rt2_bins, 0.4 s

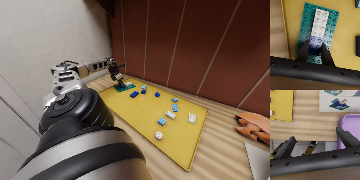R 327 -91 247, 27 22 -94, 64 -77 0, 110. L 291 705 35, 35 3 -94, 9 -100 0, 30. Base. Head 62 34. Camera 81 78 418, 39 74 -55, 88 -47 0

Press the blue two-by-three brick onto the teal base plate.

0 128 128 128 128 128 128 0 128 129 118 128 128 128 208 128 128 128 128 128
